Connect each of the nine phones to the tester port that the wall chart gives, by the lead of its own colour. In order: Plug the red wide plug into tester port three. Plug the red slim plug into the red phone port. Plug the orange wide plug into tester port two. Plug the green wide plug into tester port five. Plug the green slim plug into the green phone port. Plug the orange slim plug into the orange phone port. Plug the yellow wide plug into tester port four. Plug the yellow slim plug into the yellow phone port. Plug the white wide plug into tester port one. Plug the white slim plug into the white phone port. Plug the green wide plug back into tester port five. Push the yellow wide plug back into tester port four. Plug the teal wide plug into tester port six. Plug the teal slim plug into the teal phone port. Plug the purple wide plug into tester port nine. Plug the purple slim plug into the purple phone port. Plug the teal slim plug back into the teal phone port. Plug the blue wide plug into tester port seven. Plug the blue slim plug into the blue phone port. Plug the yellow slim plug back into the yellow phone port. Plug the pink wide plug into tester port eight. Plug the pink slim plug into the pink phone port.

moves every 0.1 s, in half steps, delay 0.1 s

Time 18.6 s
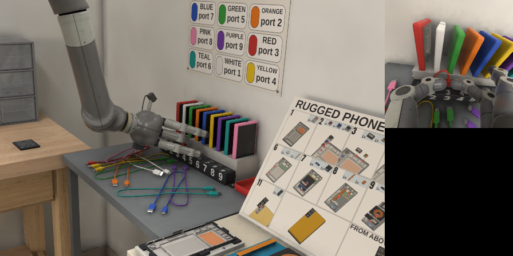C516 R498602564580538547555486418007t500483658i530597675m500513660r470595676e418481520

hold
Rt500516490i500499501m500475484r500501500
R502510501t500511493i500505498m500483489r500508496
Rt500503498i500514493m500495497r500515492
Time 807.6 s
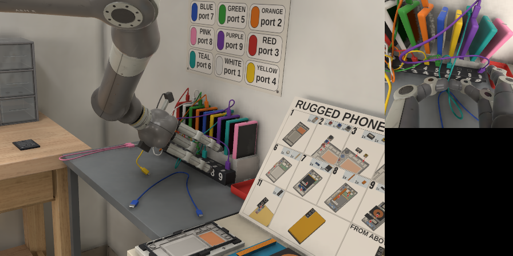C516 R503600535565560546564490424000t500488658i530595676m500508660r470595676e477497428

R487498518
R488498516
R494498510
hold
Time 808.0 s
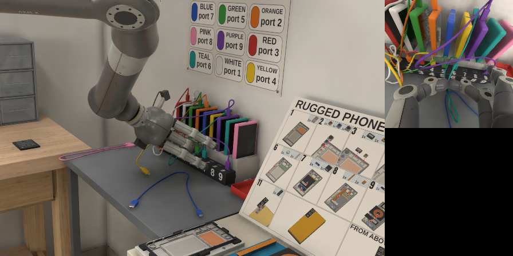C516 R500600539565560546564490424000t500488658i530595676m500508660r470595676e477498432

hold
hold
R500500500
hold
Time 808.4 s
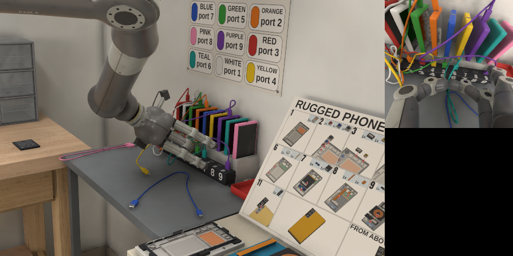C516 R500600539565560546564490424000t500488658i530595676m500508660r470595676e477498432

hold
hold
hold
R505496485
R509490471
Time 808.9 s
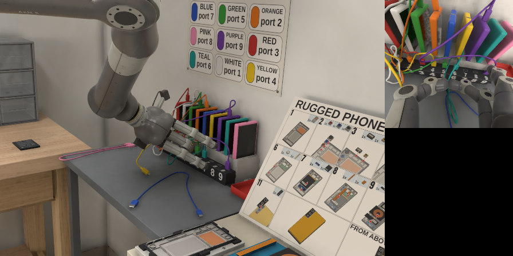C516 R500600539565560546564490424000t500488658i530595676m500508660r470595676e477498432

R512488465
R510490467e498488469
R509490468e497490463
R506490466e496488468
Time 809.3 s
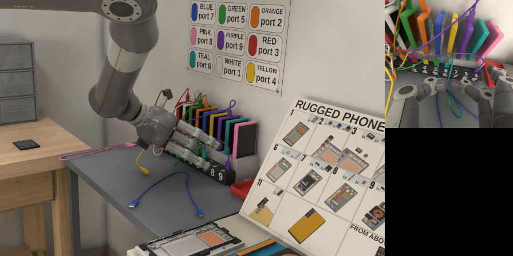C516 R502597531565560546564490424000t500488658i530595676m500508660r470595676e477495426

R499492467
R489494472
R482496474
R480498475
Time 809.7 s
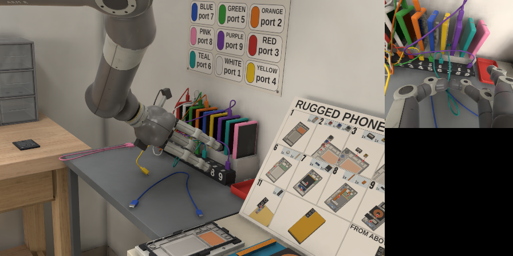C516 R501596525565560546564490424000t500488658i530595676m500508660r470595676e476492419

R478498476
R477498478
R477498478
R477498478
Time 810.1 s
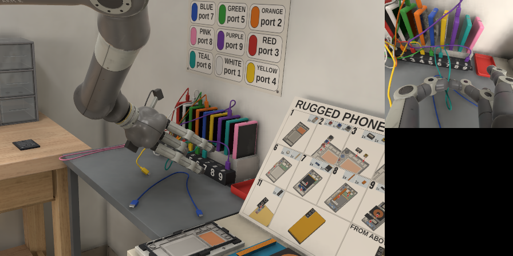C516 R496595519565560546564490424000t500488658i530595676m500508660r470595676e476492415

R478498476
R481498479
R489500488
R497500497
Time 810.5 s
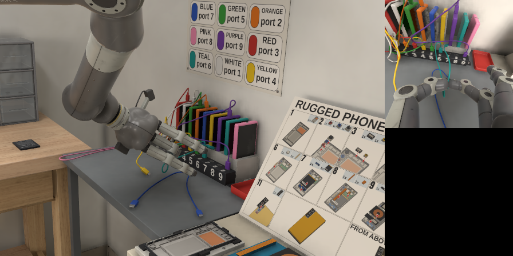C516 R492595514565560546564490424000t500488658i530595676m500508660r470595676e475491411

hold
hold
hold
hold
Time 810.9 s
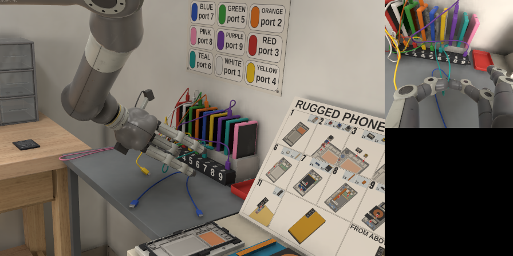C516 R492595514565560546564490424000t500488658i530595676m500508660r470595676e475492411

hold
hold
hold
hold
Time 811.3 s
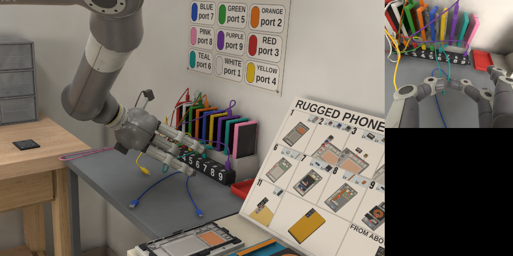C516 R492595515565560546564490424000t500488658i530595676m500508660r470595676e475492411

hold
hold
hold
hold
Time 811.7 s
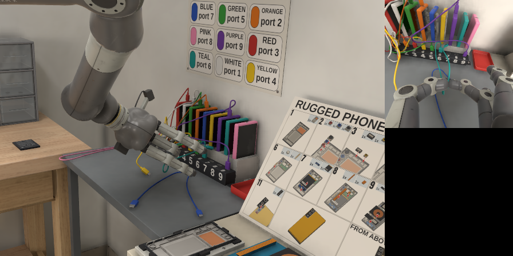C516 R492595515565560546564490424000t500488658i530595676m500508660r470595676e475492411

hold
hold
R484496488499508502500e498518496
R469492478497516503500
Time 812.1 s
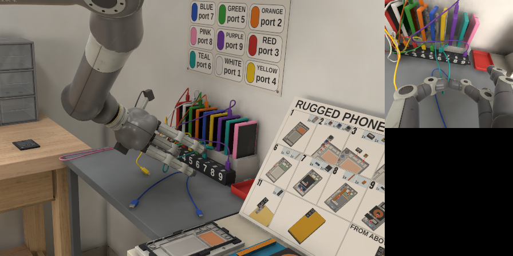C516 R492595514566560546563489423000t500488658i530595676m500508660r470595676e475492411

R463490476497520503500
R461490477497522503500
R463494484497524503500
R467498493499528504500
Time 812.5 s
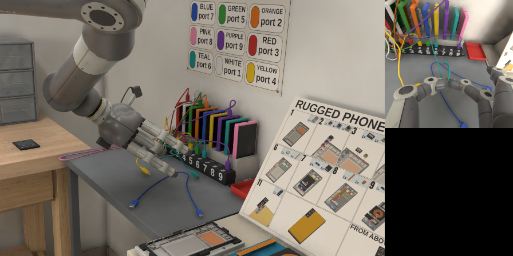C516 R483593509570563534551490414000t500488658i530595676m500508660r470595676e475497410

R477500499499532504500e501572530
R486502504499534504500e500572534
R488502505499534504500e498568543
R488502508500534506500
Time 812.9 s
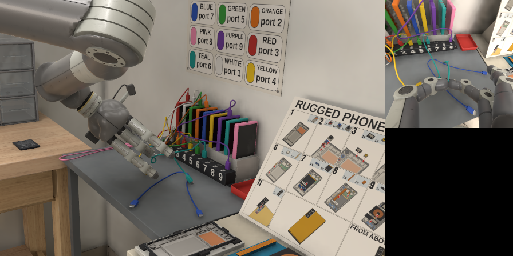C516 R479593508573566517530491405000t500488658i530595676m500508660r470595676e475511415

R488504508499534507500
R488504508498536506500
R489504509499536504500e499522562
R490504512500534506500e504484572
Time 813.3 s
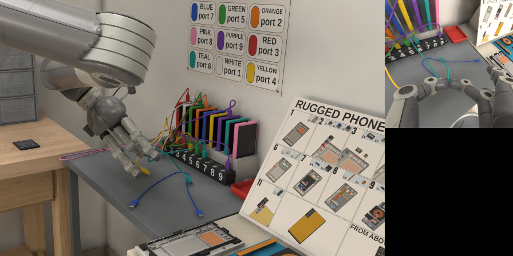C516 R476593509572570498504492400000t500488658i530595676m500508660r470595676e474520426

R489504509499534507500e509448582
R489502509498534506500e505448580
R489504509499534507500e499464565
R489504509499534507500e497470556
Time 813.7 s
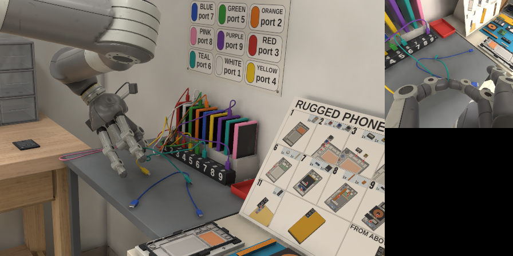C516 R474595511566573480479492403000t500488658i530595676m500508660r470595676e475514442

R491502508499532507500e494476550
R492502509500530506500e495478540
R492502506500524506500e496486526
R495500503499516504500
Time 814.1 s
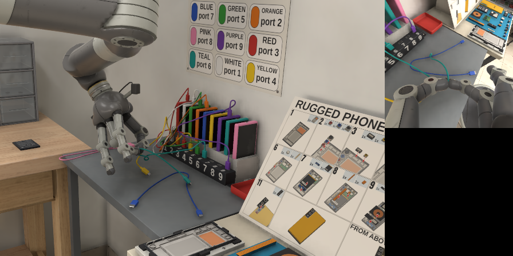C516 R471595512556575465457490410000t500488658i530595676m500508660r470595676e474508453

R499500502500508503500
hold
hold
hold
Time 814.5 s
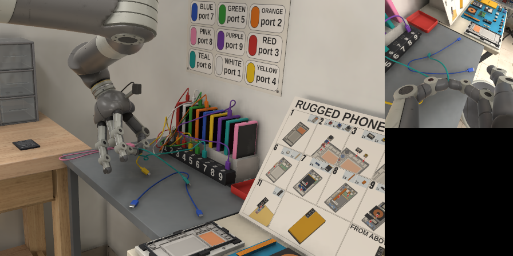C516 R471595512552576462452490413000t500488658i530595676m500508660r470595676e474507455

hold
R500482497500506500500
R501468493500512500500
R499472492500518500500e499462510
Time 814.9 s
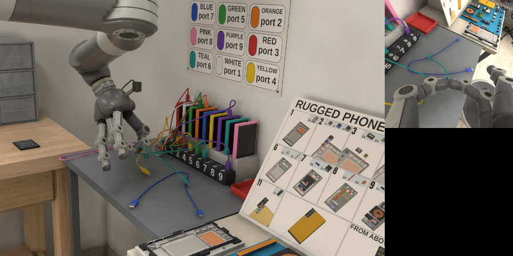C516 R471593512551576461449490414000t500488658i530595676m500508660r470595676e474505456

R498484493500522500500e498472511
R497492495500528500500e497478519
R498500493498532499500e495484522
R498504493497532500500
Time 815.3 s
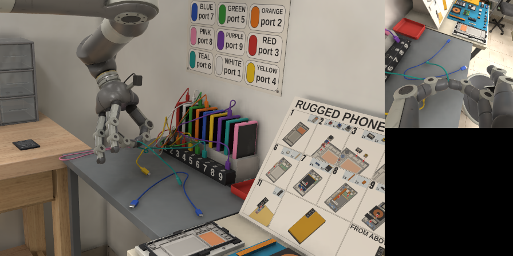C516 R470590510543576452434490425000t500488658i530595676m500508660r470595676e474498458

R495506496500528503500
R493514502505518504500
R492520506508510507500
R491526511509504511500e505542478
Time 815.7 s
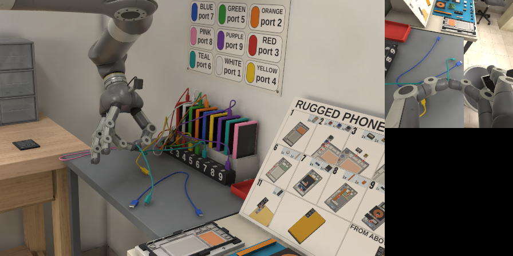C516 R469592510532578446422489438000t500488658i530595676m500508660r470595676e473496461

R490528512509502511500e505550475
R490530512511502509500e503544481
R490530515511500509500
R490530515512500510500
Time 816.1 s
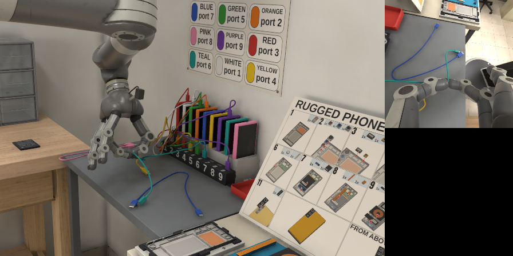C516 R466599513525584451422488439000t500488658i530595676m500508660r470595676e474505457

R488530514512502510500
R488530514511502509500e499542480
R490528515511500509500e496546483
R490528512511500509500e496542480
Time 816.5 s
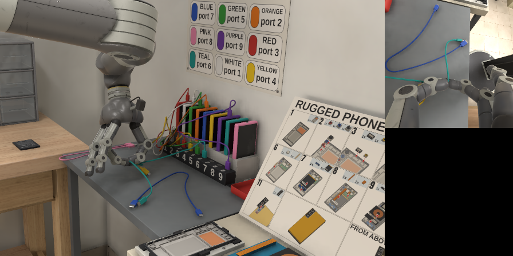C516 R464606516518589458422487439000t500488658i530595676m500508660r470595676e473514454

R491524511509502508500e496534483
R495514506
R499504502502500501500
R500500500
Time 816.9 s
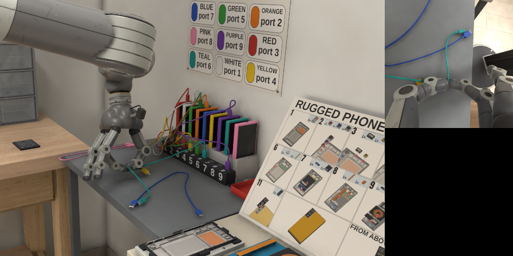C516 R462610518513592462422486439000t500488658i530595676m500508660r470595676e473521451

hold
hold
hold
hold
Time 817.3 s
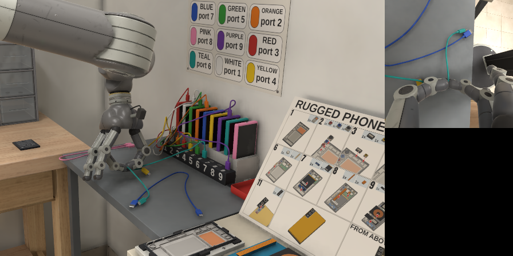C516 R462610518513592462422486439000t500488658i530595676m500508660r470595676e473521451

hold
hold
R500498500500498500500
R507494498500492500500
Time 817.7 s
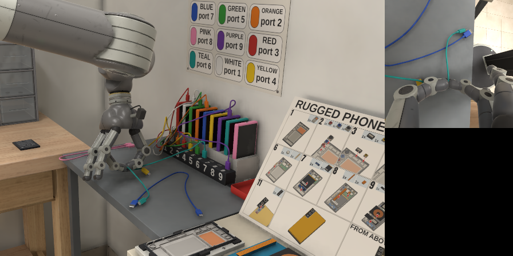C516 R462610518513592462422486439000t500488658i530595676m500508660r470595676e473521451

R517488496498486499500
R521488494498482499500
R522492493498478499500e502506483
R521502491498478499500e499516483
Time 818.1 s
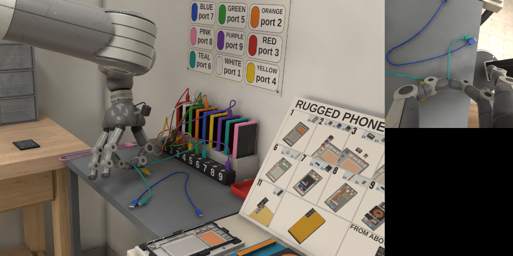C516 R466608517518591464430486430000t500488658i530595676m500508660r470595676e473520449

R521512491498480499500e497520485
R519514493498482496500e496522486
R512512495500486497500e496518489
R505506497
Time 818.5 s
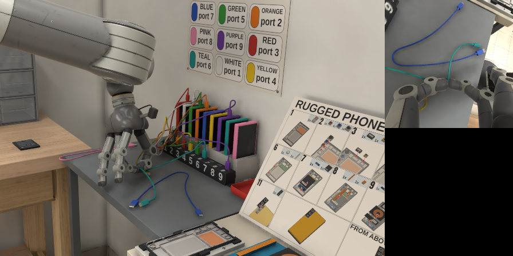C516 R471610516525591466441486421000t500488658i530595676m500508660r470595676e473524446

hold
hold
hold
R513500509500502500500
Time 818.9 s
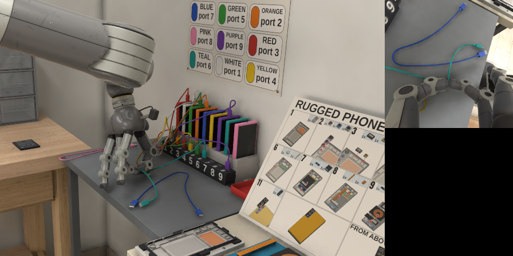C516 R471610515525591466442486420000t500488658i530595676m500508660r470595676e473525445

R527502518502506501500
R533502520500508503500e495510512
R534500519502508501500
R531500519502506501500
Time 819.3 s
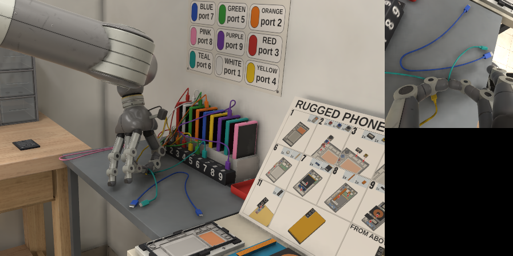C516 R477611519522591465438486423000t500488658i530595676m500508660r470595676e472526447

R531500519502506501500
R530502520502506501500e495506515
R528500516503506500500e495508512
R516500509503504500500
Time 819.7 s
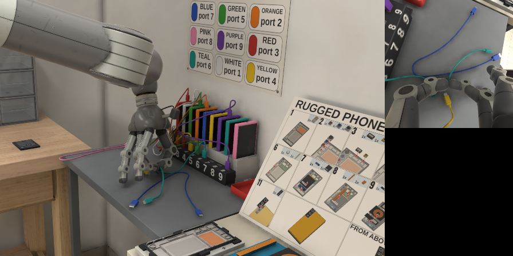C516 R484611523519592465435485426000t500488658i530595676m500508660r470595676e471526451

hold
hold
hold
hold
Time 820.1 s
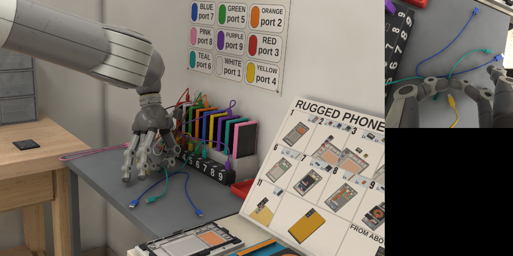C516 R485611524519592466434486426000t500488658i530595676m500508660r470595676e471527451

Rt500504498i500501500
Rt500501499i500509496m500498498r500509496
Rt500496500i500517491m500504500r500520489
Rt500494500i500522487m500508500r500521487
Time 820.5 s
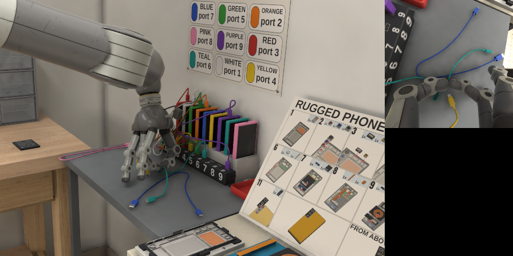C516 R485611524519592466434486426000t500488658i530600674m500508660r470600674e471527451

Rt500494500i500518487m500508500r500516489
Rt500495500i500513490m500506500r500513490
Rt500498500i500505496m500503500r500509493
Ri500505496
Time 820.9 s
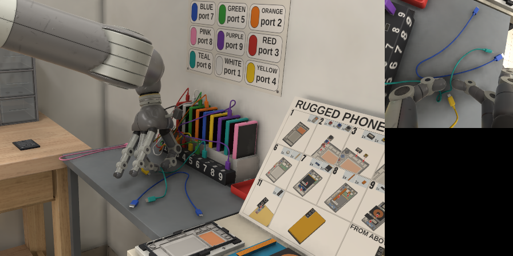C516 R485611524519592466434486426012t500481658i530620662m500517660r470622660e471527451

Ri500504496
Rm500499500
R500496500502498501500
R500482500503490505500i500504496
R500466497506482508500i500503497
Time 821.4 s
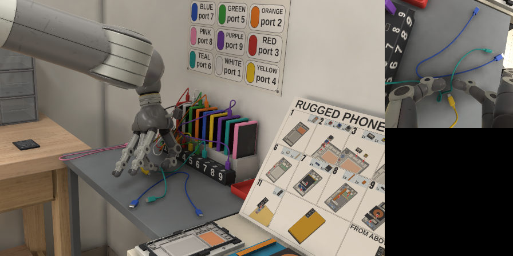C516 R485611524519592466434486426012t500481658i530621660m500517660r470624658e471527451

R501462493509478511500e508498457
R502462489510476513500e505508449
R501462477510470519500e502512439
R500462469512464523500i500503497e500514429
